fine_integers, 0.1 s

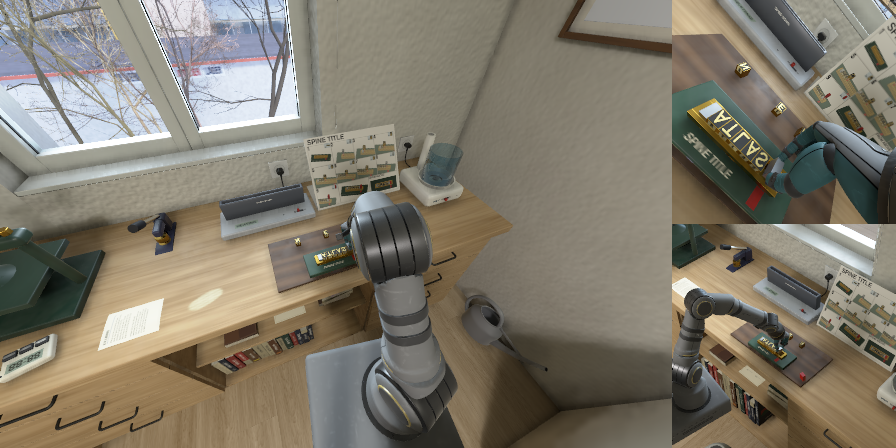R 485 2 71, -21 -4 -98, 97 16 -21, 9, tips 13 24 104, 13 54 105, 6 37 53. Camera 18 143 683, 68 -14 -72, -20 -98 0
48490,159,7085,-19414,-22833,2444,883,1289,2435,10438,1312,5410,10506,553,3747,5289

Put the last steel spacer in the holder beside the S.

48549,97,6559,-19446,-22809,2441,0,1386,3414,10150,1477,4483,10236,552,3699,5320
